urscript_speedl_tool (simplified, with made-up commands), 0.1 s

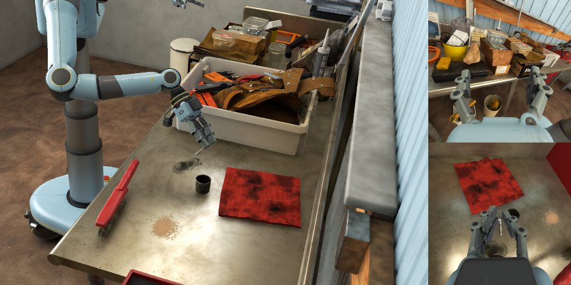R 47 810 1230, 57 62 -54, -52 -24 -82, 11. L -34 746 2380, 70 7 -71, -68 -21 -70, 104. Camera 931, 4 55 84, 100 -8 0

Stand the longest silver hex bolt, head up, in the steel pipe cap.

right: speedl(in_tool([0.025, 0.096, 0.070, -0.09, 0.47, 0.46]), a=5)
right: rq_move(255)
left: speedl(in_tool([0.000, 0.000, -0.001, 0.00, 0.00, 0.00]), a=5)
left: rq_move(0)
